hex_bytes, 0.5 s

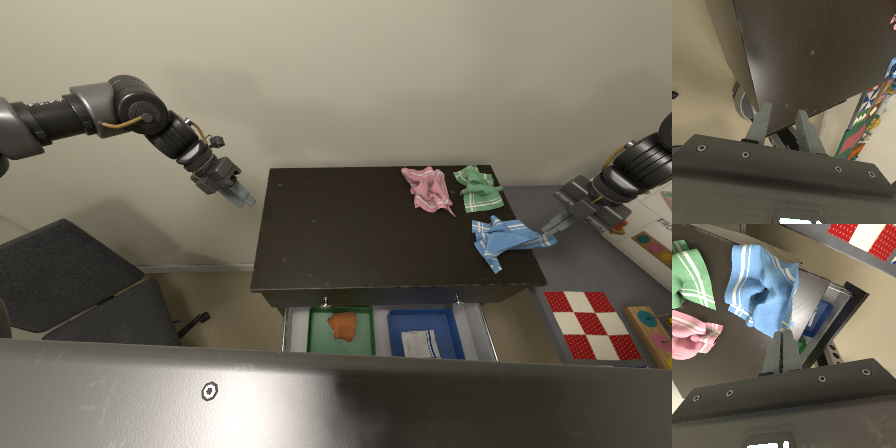R 503 513 319, -17 98 -3, 54 6 -84, 2. L -233 522 406, 48 86 -15, 83 -50 -26, 35. Base. Camera 1053, 0 84 54, 100 0 0

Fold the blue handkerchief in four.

5BD5F83C98356D19B7FF7800800800800800800AE9800800800
